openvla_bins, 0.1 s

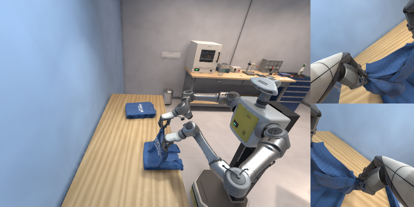R 61 196 1152, -24 84 48, -97 -18 -17, 1, tips 16 39 135, 26 54 136, 8 58 136, -11 52 132. L 73 303 970, -24 85 48, 97 18 17, 0, tips 17 -43 135, 26 -54 136, 7 -55 137, -11 -51 131. Base. Camera 963, 7 -86 -50

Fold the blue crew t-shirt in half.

129 128 128 128 128 128 0 128 128 128 128 128 128 128 128 128 128 128 128 129 128 128 128 128 128 0 128 128 128 128 128 128 128 128 128 128 128 128 128 128 128
